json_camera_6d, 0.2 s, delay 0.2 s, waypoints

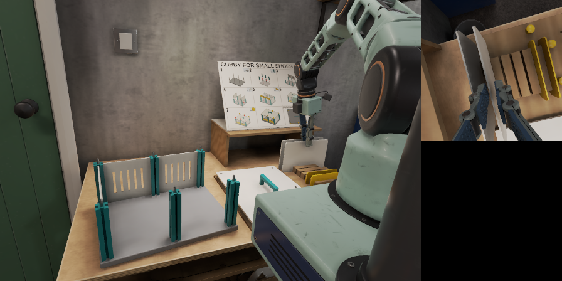R 385 0 1003, 16 91 38, 31 32 -89, 14. Base. Camera 453, 4 -94 -33
{"arm": {"position": [0.385, 0.000, 1.003], "rotation": [0.938, -0.258, 0.230, 0.309, 0.324, -0.894], "gripper": 0.014}, "base": [0.000, 0.000, 0.000]}

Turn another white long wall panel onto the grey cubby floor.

{"arm": {"position": [0.386, 0.000, 1.003], "rotation": [0.936, -0.263, 0.233, 0.313, 0.326, -0.892], "gripper": 0.000}, "base": [0.000, 0.000, 0.000]}
